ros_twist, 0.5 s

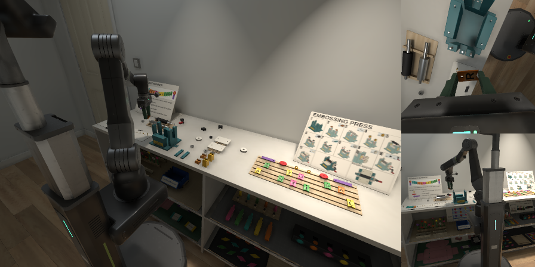R 429 244 184, 0 -1 -100, -91 -40 0, 45. Base. Camera -312 -596 654, 75 45 -49, 52 -86 1

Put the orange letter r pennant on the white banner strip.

twist: {linear: {x: -0.005, y: 0.232, z: -0.068}, angular: {x: 0.00, y: 0.01, z: -0.47}}
gripper: {position: 0.035}
cmd_vel: {linear: {x: 0.000, y: 0.000}, angular: {z: 0.000}}
